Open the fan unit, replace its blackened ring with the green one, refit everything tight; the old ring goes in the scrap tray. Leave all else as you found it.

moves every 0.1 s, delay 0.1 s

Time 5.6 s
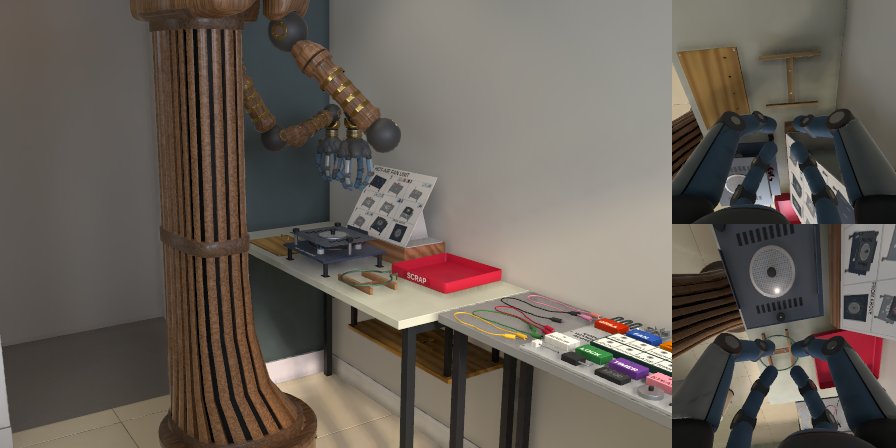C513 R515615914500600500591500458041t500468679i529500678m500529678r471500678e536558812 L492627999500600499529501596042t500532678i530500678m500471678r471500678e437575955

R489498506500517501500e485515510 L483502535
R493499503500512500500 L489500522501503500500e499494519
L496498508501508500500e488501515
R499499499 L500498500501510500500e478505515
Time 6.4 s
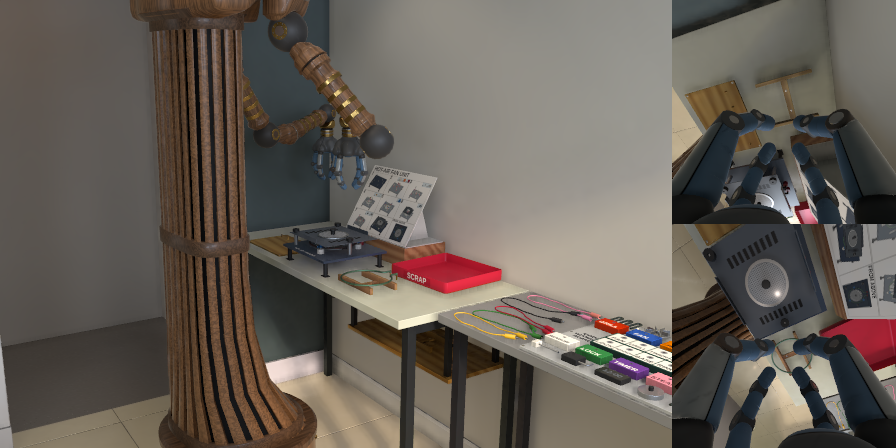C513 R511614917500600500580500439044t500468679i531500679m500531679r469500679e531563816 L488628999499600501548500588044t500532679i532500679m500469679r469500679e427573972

L499499499500510499500e475498523
L499499499500510499500e476495524
L500499499499511499500e477493525
L499499499499511499500e478491526
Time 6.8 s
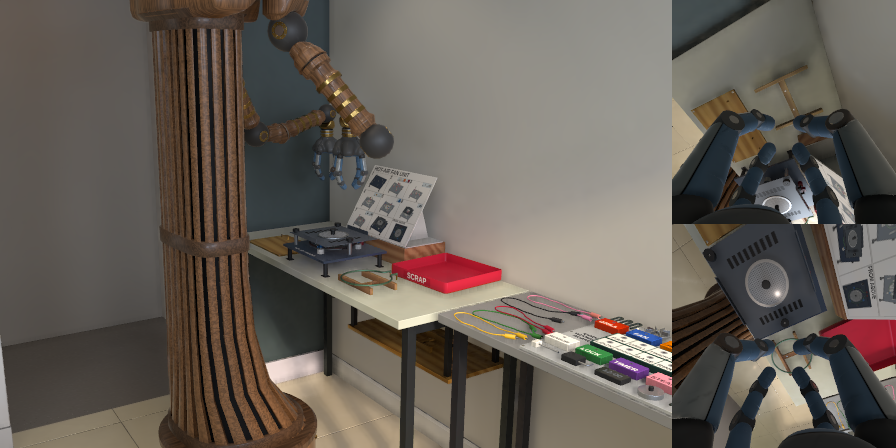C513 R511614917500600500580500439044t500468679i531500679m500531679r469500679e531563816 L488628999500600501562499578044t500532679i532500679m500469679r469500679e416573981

L498499499499511500500e477489528
L499498499500512499500e476485531
L499499499500512499500e476482532
L499498500499513499500e477476536
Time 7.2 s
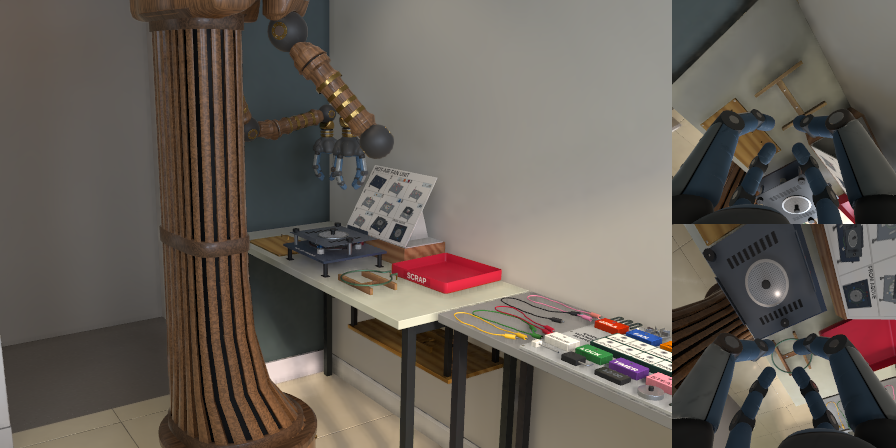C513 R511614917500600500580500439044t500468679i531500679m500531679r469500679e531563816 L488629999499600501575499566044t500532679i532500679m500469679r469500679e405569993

L500498500499514499500e478470540
L500497500499514499500e479463542
L500497499499513499500e483460541
L499498499499512499500e489459537
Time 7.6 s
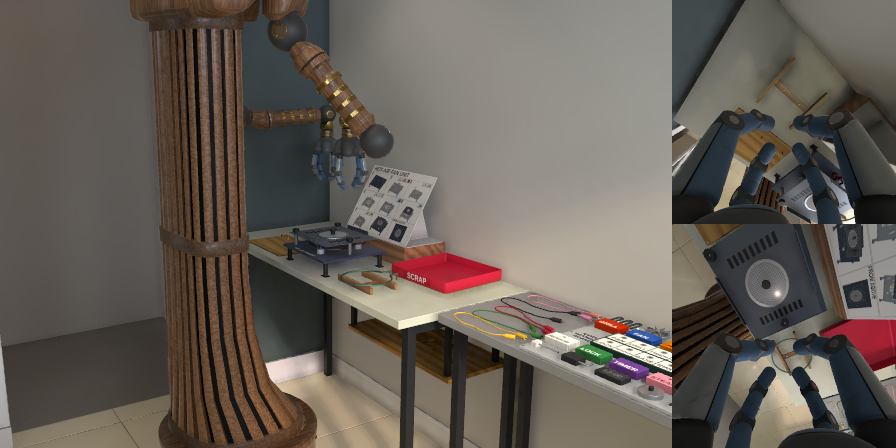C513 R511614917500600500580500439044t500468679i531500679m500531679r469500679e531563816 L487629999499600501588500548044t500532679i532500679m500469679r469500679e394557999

L500498499499511499500e494457534
L502496499499510499500e499452534
L500495497499509499500e502450532
L494492485500507499500e494467519
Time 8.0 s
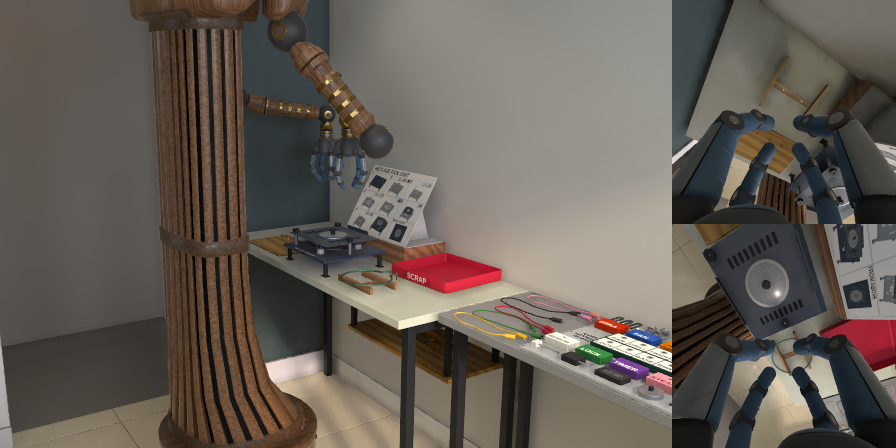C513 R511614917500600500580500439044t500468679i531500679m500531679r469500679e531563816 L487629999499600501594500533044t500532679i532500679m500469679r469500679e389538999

L490489470500506499500e485489506
L487487457499506499500e480500500
L484486453499506500500
L484486452499506500500
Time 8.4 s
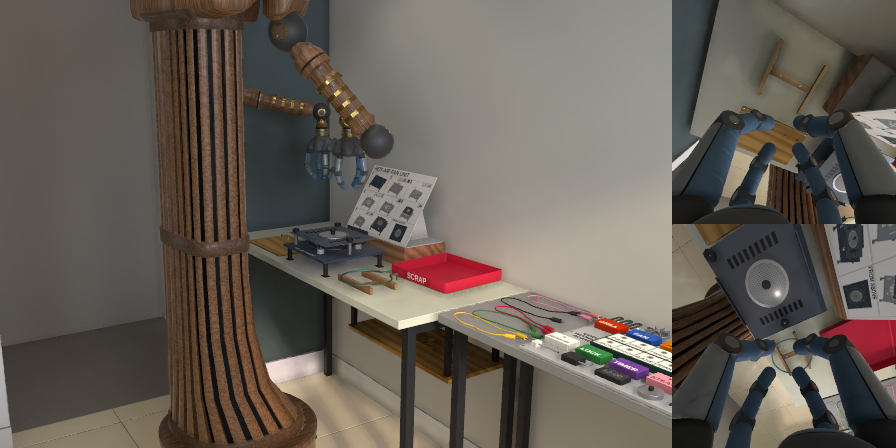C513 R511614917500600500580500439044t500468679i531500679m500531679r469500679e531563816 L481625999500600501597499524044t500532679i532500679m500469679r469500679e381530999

L485487451499507500500
L485487451500508501500
L485486452500508501500
L485487451499508500500
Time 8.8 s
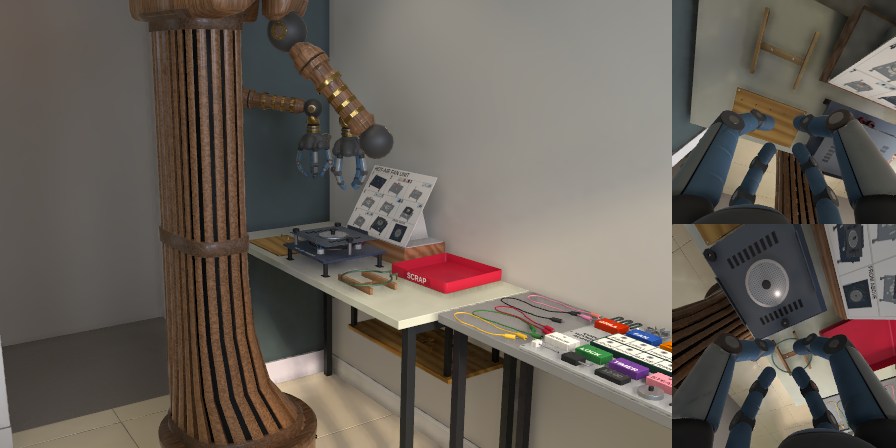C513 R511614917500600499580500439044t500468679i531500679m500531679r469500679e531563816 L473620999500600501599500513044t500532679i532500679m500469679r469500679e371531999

L485488451499507500500
L486490450499508501500
L488492450499508501500
L490495449500508500500
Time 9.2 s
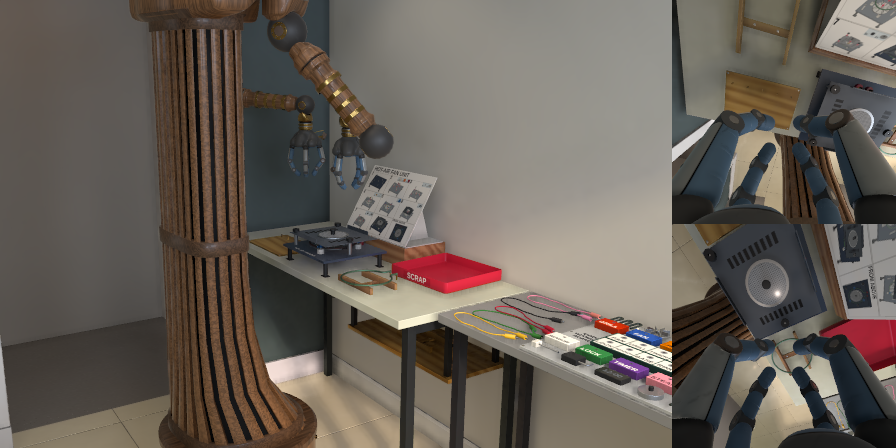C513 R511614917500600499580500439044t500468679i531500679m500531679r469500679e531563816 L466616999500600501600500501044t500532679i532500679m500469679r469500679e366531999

L491497448500507500500
L491498448499507501500e512512495
L492499448499507501500
L492500447500507500500
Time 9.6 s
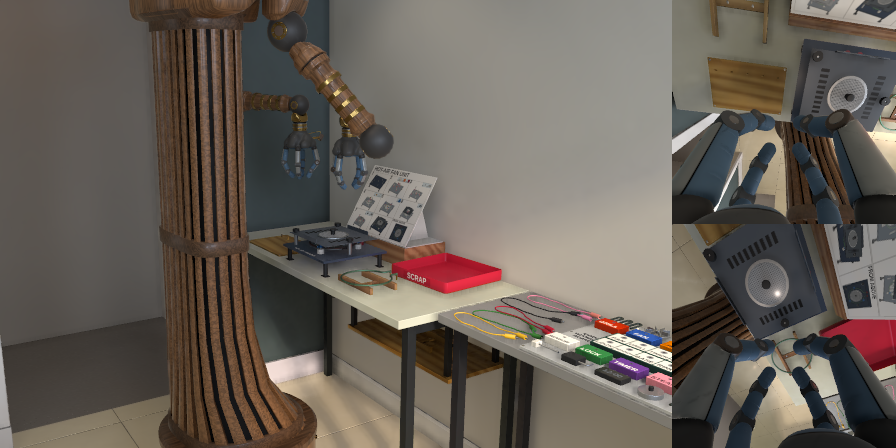C513 R511614917500600499580500439044t500468679i531500679m500531679r469500679e531563817 L461614977500600500599500489044t500532679i532500679m500469679r469500679e369534999

L491500450500506500500e519515494
L493499458499506500500e517514493
L495499469499505501500
L497500483
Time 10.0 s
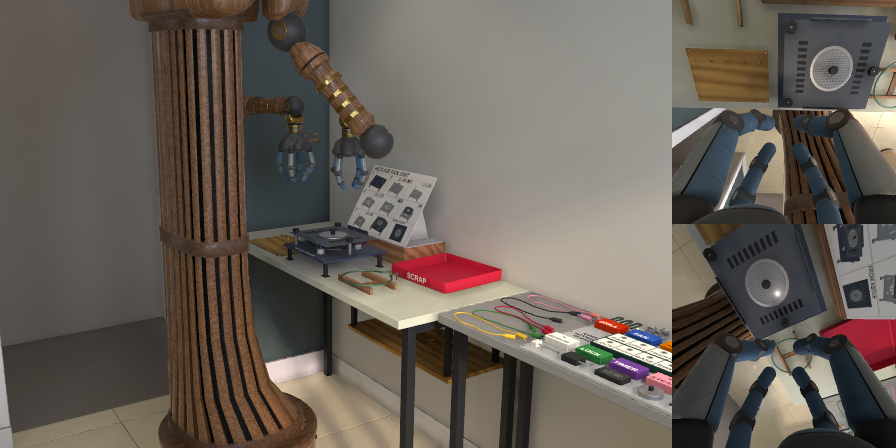C513 R511614917500600500580500439044t500468679i531500679m500531679r469500679e531563817 L458614957501600500598499480044t500532679i532500679m500469679r469500679e376540999

L498500495500501500500
hold
hold
hold
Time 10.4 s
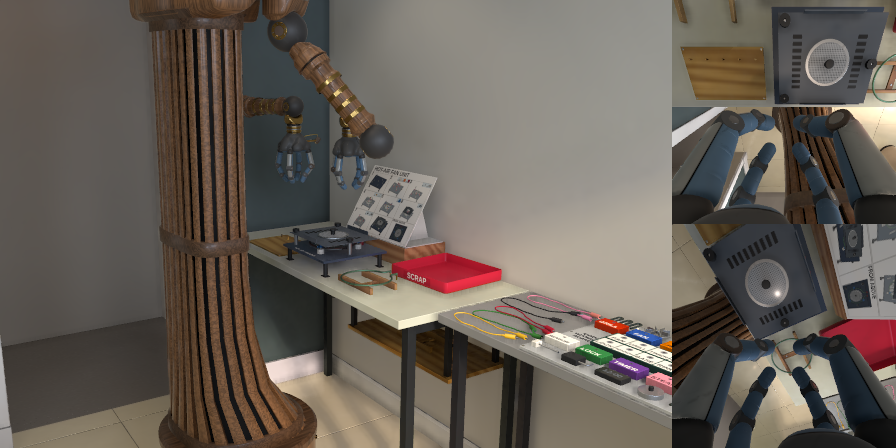C513 R511614917500600500580500439044t500468679i531500679m500531679r469500679e531563817 L457615955500600500598500478044t500532679i532500679m500469679r469500679e379541999

hold
R499499498 L499499498
hold
R499499498
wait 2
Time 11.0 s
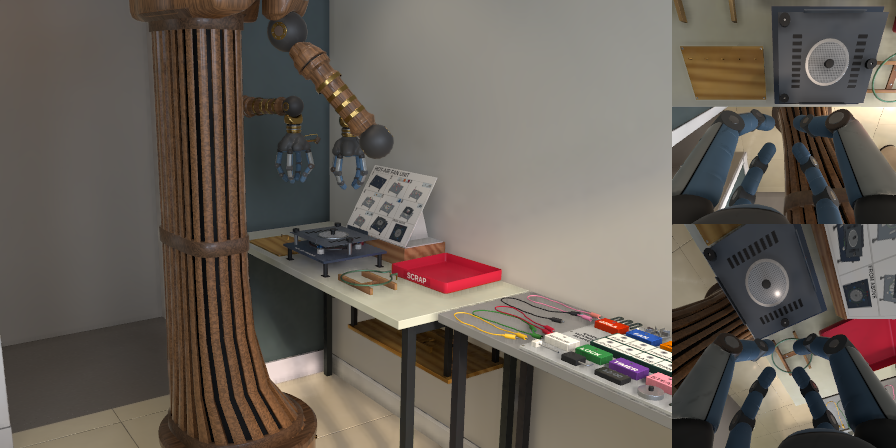C513 R511614916500600500580500439044t500468679i531500679m500531679r469500679e531563816 L457614954500600500598500479044t500532679i532500679m500469679r469500679e379541999

R499500499
R499503499 L500502499
R500508499e500508500 L500508499e501509499
R500514499e501516501 L499514499e500517500
R499518499e501520501 L499519499e500521500
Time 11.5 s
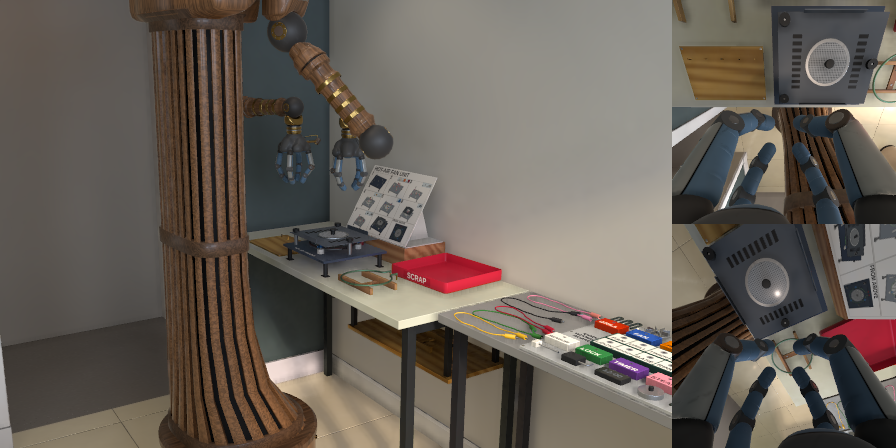C513 R511616916500600500580500439044t500468679i531500679m500531679r469500679e531565816 L457616954500600500598500479044t500532679i532500679m500469679r469500679e379543999

R499522499e500520500 L499523499e501520500
R499524499e499520499 L499524499e501520500
R499522499e499520500 L499521499e501520500
R499519499e500520501 L499519499e501520500
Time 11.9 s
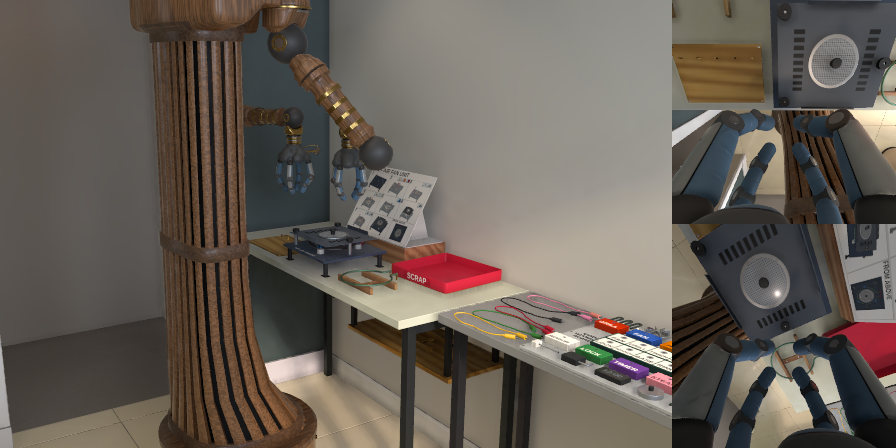C513 R511626916500600499580500439044t500468679i531500679m500531679r469500679e530574816 L457626954500600500598500479044t500532679i532500679m500469679r469500679e378552999

R500519499e501520501 L499519499e501520500
R500519500e501520501 L500519499e501520500
R499518500e501519501 L500518499e501520500
R499519499e500519501 L499518499e501519500
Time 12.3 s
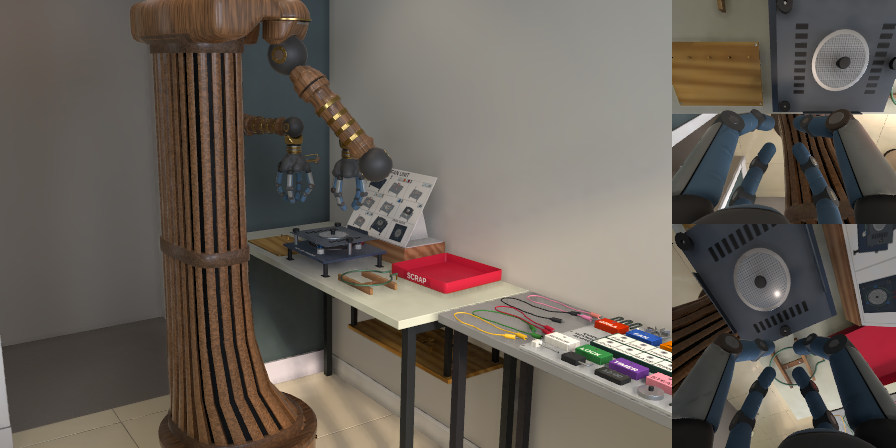C513 R511635916500600500580500439044t500468679i531500679m500531679r469500679e530583816 L457636954500600500598500479044t500532679i532500679m500469679r469500679e378561999

R499519499e500519500 L499519499e501519500
R499518499e500519500 L499518499e501519500
R499517499e501519501 L499517499e501519501
R500518499e501520501 L499518499e501520501
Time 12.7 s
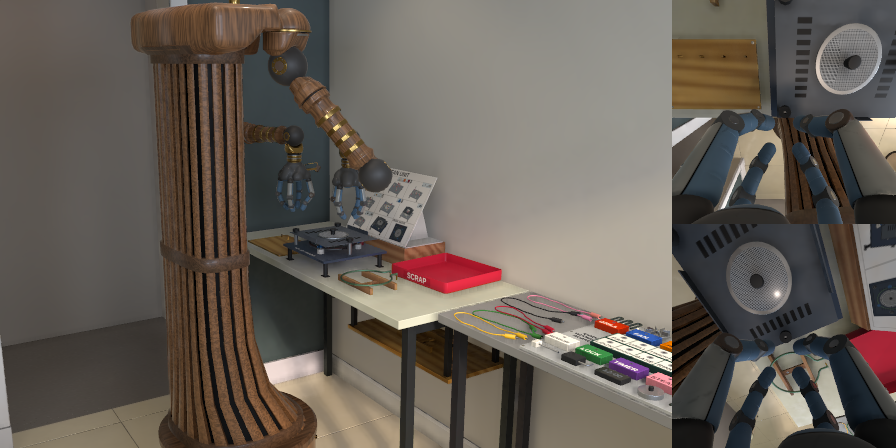C513 R511644916500600500580500439044t500468679i531500679m500531679r469500679e530591816 L457644954500600500598500479044t500532679i532500679m500469679r469500679e378570999

R500520499e500521500 L500520499e501521500
R499520499e500520500 L500520499e501520500
R499519499e501519501 L499519499e501519500
R499516499e501519501 L499516499e501519501
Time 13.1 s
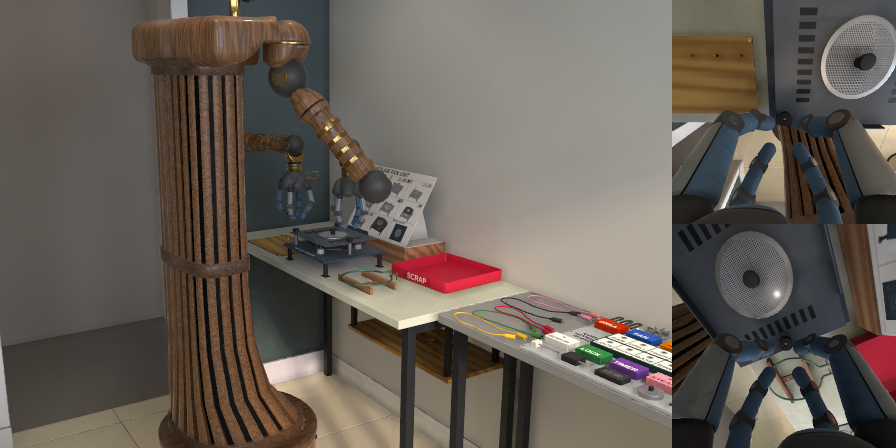C513 R511653916500600500580500439044t500468679i531500679m500531679r469500679e530601816 L457653954500600500598500479044t500532679i532500679m500469679r469500679e378579999

R499511499e502517502 L499511499e501517501
Re502509502 L499505499e501510501
R500500499
hold
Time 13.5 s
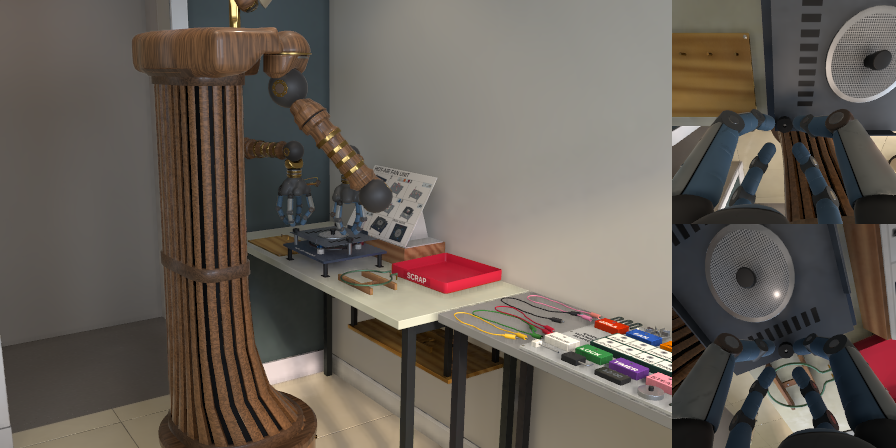C513 R511658916500600500580500439044t500468679i531500679m500531679r469500679e531607816 L457658954500600500598500479044t500532679i532500679m500469679r469500679e378586999

R499501499
hold
hold
hold
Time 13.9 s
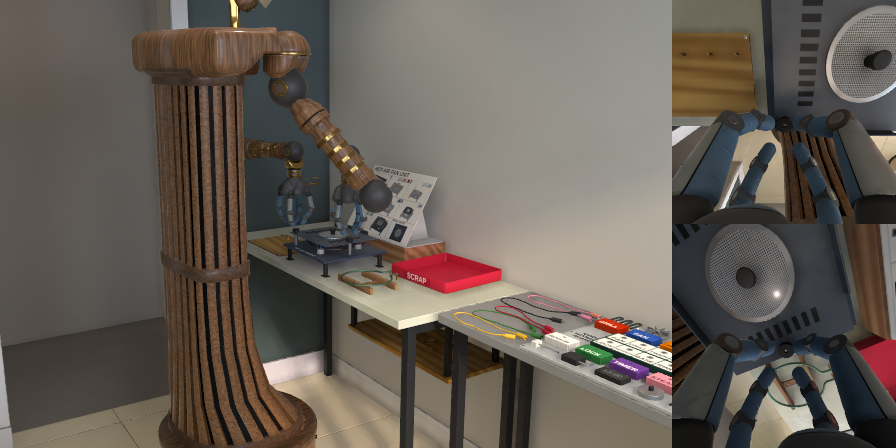C513 R511658916500600500580500439044t500468679i531500679m500531679r469500679e531607816 L457658954500600500598500479044t500532679i532500679m500469679r469500679e378586999

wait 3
R500501499 L500501499
R501506499 L501506500
R502512499501500500500 L502512500
R501514499 L502514500
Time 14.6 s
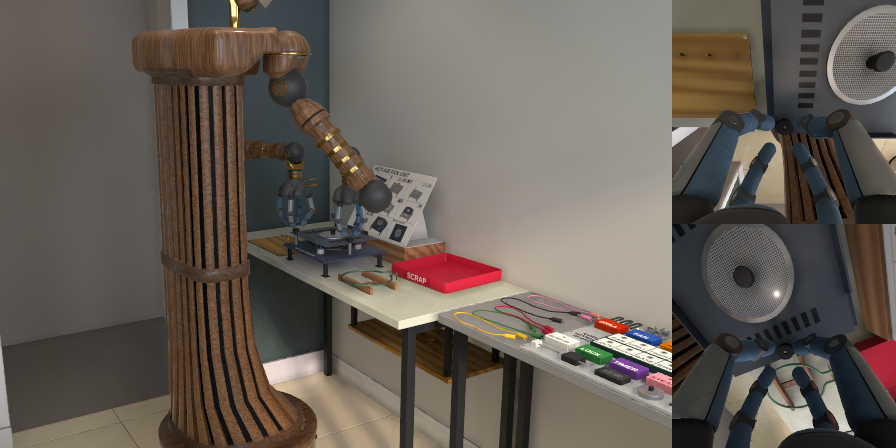C513 R512660916500600500580500440044t500468679i531500679m500531679r469500679e531607816 L458660955500600500598500479044t500532679i532500679m500469679r469500679e379586999

R500512499 L501512499
R500508499 L500508499
R500504499 L499504499
R499503499 L499502499
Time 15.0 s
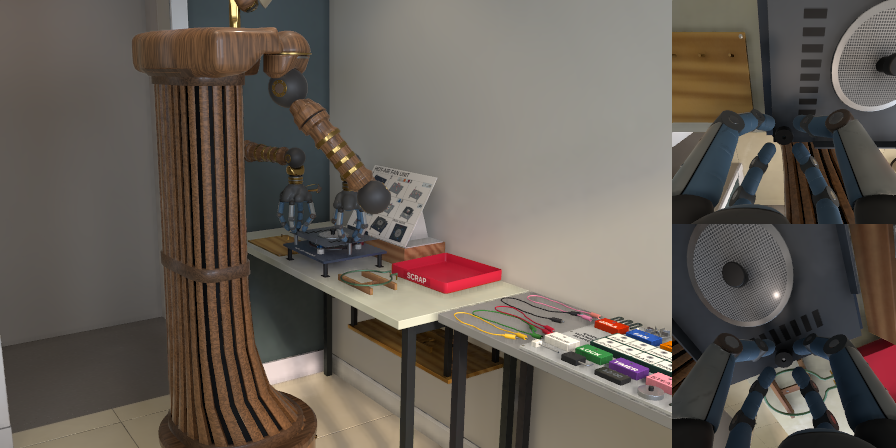C513 R512665916500600500580500439044t500468679i531500679m500531679r469500679e529608814 L458665955500600500598500478044t500532679i532500679m500469679r469500679e379587999

R499502499 L499502499
R499501499
hold
Rt500503500i498500500m500498500r502500500 Lt500497500i497500500m500503500r502500500
Rt500505500i495500500m500495500r505500500 Lt500495500i495500500m500505500r505500500
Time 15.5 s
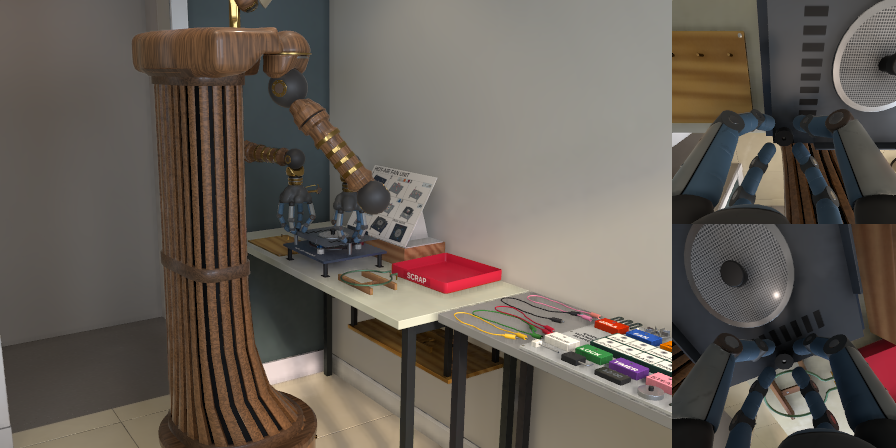C513 R512666916500600500580500439044t500468679i531500679m500531679r469500679e529608814 L458666955500600500598500479044t500532679i532500679m500469679r469500679e379587999

Lt500495500i495500500m500505500
Rt500505500i495500500m500495500r505500500 Lt500495500i495500500m500505500r505500500
Rt500505500i495500500m500495500r505500500 Lt500495500i495500500m500505500r505500500
Rt500505500i495500500m500495500r505500500 Lt500495500i495500500m500505500r505500500
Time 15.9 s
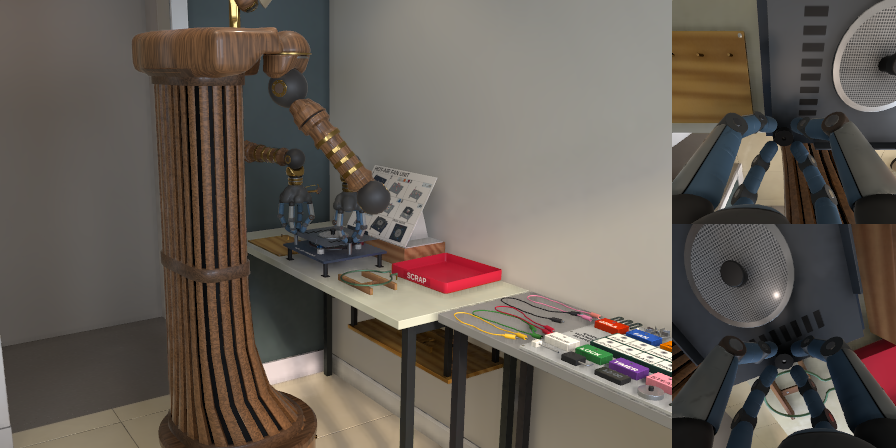C513 R512666916500600500580500439034t500474679i527500679m500527679r473500679e529608814 L458666955500600500598500479033t500526679i527500679m500473679r473500679e379587999

Rt500505500i495500500m500495500r505500500 Lt500495500i494500500m500506500r505500500
Rt500505500i495500500m500495500r505500500 Lt500495500i494500500m500506500r505500500
Rt500500499i495500500m500495500r505500500 Lt500500499i497500499m500501499r500500499
Rt500499500i500500499m500499500r503500500 Lt500491494i487500492m500514492r513500492
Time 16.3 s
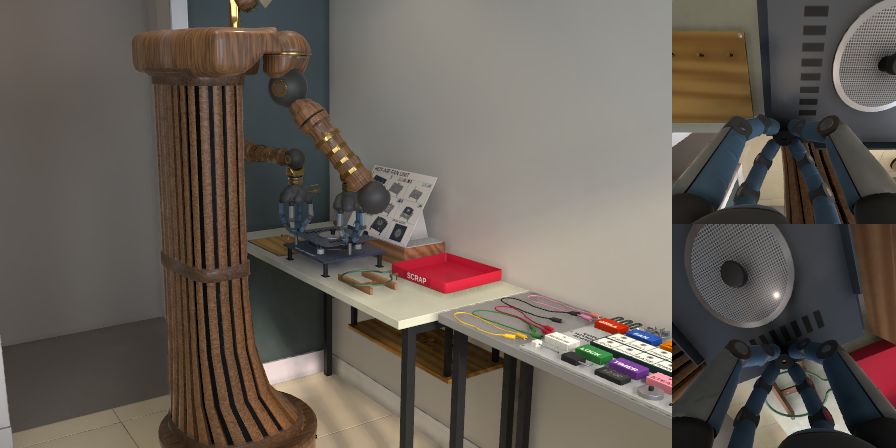C513 R512666916500600500580500439024t500479679i522500679m500522679r478500679e529608814 L458666955500600500598500479025t500522680i522500680m500478680r477500680e379587999

Rt500510495i487500493m500487493r513500493 Lt500482489i475500484m500526483r526500484
Rt500519490i474500484m500475484r525500484 Lt500479488i471500481m500530481r530500482
Rt500522488i470500481m500470480r529500480
Rt500517490i475500485m500476485r523500485
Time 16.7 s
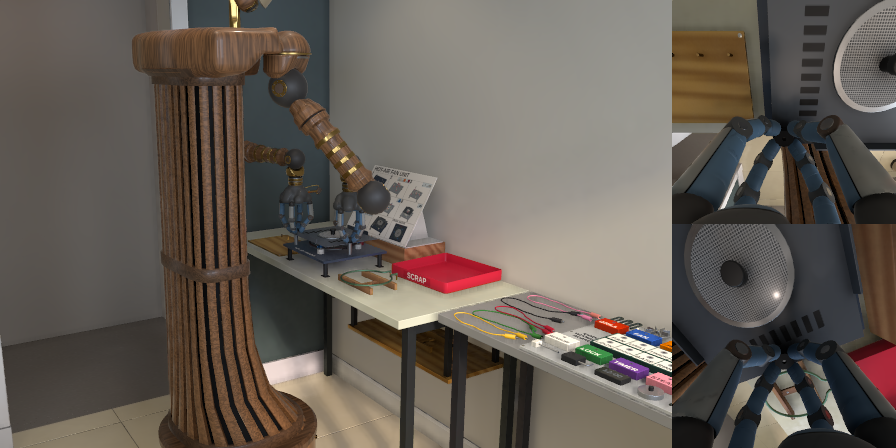C513 R512666916500600500580500439020t500480679i521500679m500520679r481500679e529608814 L458666955500600500598500479022t500520678i520500678m500479678r479500678e379587999

Lt500480488m499530481r529500482
Li471500481r530500481
Rr523500486 Lt500479488m499531480
Lt500479487i470500480m499532479r531500480
Lt500478487
L499498499i469500479m499533478r532500479
Li468500479
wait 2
R500499499500477500500e521482504 L499498499500477500500e486520483
R500499499500454500500 L499498499500454500500
R500499499500447500500t500518490i474500485m500475485r524501485e542461511 L499497499500447500500e475542459
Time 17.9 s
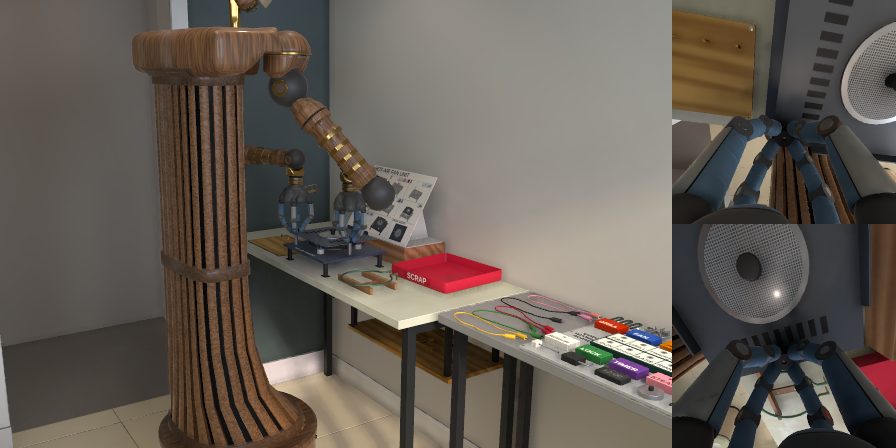C513 R512666916500600500592500461020t500481678i520500678m500520678r481500678e533605814 L458666955500600500600500503021t500520678i520502678m502480678r479499678e376591999

R499499499500446500500t500520488i471500482m501472482r527501482 L500497499500446500500i469496478m495532478r532503479
R499499499500446500500t500522486i468500479m501469479r530501479e536458516 L500498499500446500500i469494478m493532478r531505479e482538453
R500499499500446501500t500523485i467500477m501467477r532501478 L499497499501446500500
R500499499500446501500t500523486i467499478 L499497499501446501500e490532450
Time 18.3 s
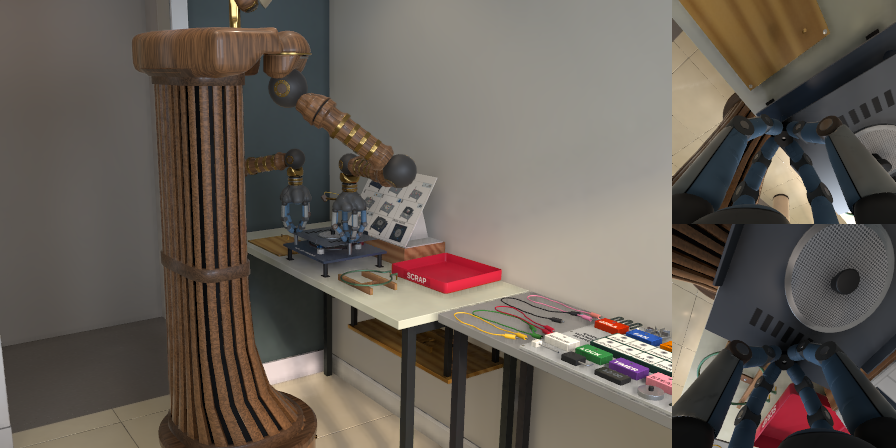C513 R512666916500600500591500542019t500481678i520501678m499520678r481500678e550587820 L458666955500600499564500576020t500519678i519503678m503480678r480497678e365608999

R499498499500446500500 L500498499500447501500i469493479m493533478r531506480
R499498500500446500500e522459524 L500497499501447500500e496525452
R499499500500447501500 L500497499501447500500m492533478r531507480
R499499499500447501500 L500498499500447500500e502519456
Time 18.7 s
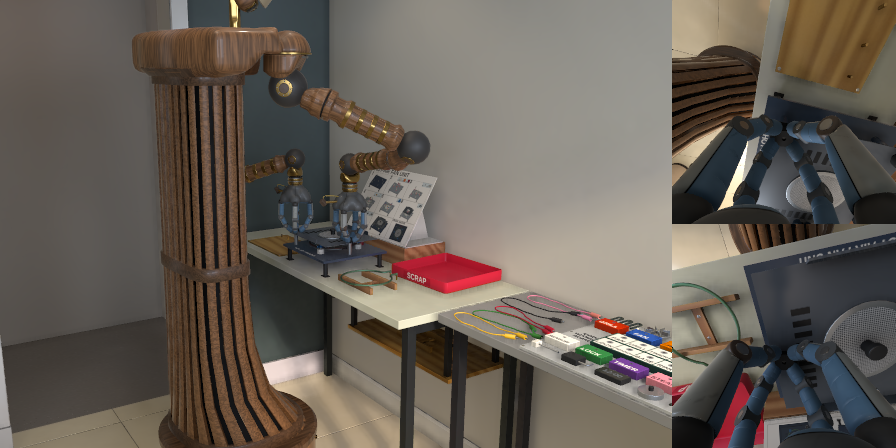C513 R512666916500600500529500596019t500481678i520501678m499520678r481500678e561569829 L458666954500600500487500599020t500519678i520502678m503480678r480498678e359620978

R499498499500446500500 L500498499500447500500i469493479r531507479
R499498499500446500500e511461530 L500497499501446500500e505514463
R499499500500447500500 L500497499501447500500
R499499499500450500500 L500498500500450500500i469492479m493533478r532507479e506506482
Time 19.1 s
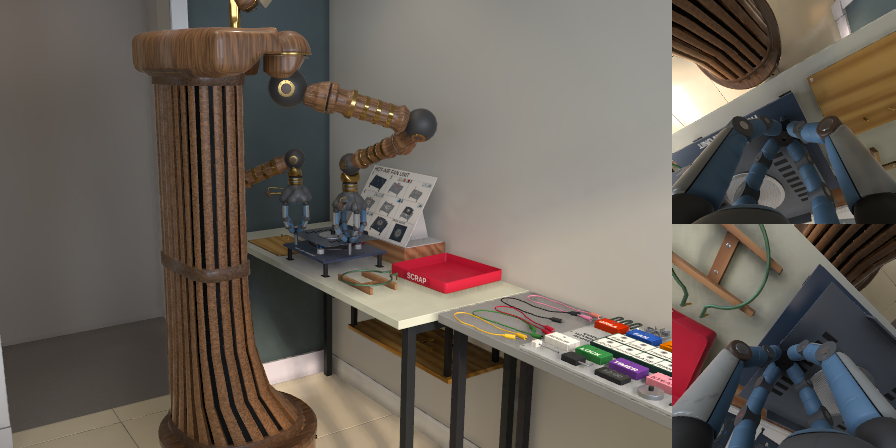C513 R512666916500600500449500586019t500481678i520501678m499520678r481500678e568552840 L458666954500600500417500556020t500520678i519501678m501480678r480499678e359627960

R499498499500453500500 L500498500500452500500e505502493
R499499499499453500500 L500498500500454500500e504501498
R499499499499453500500 L500498500500454500500e503501500
R499498499500454500500 L499498500500454500500t500478486i470497480r532504478e502501500
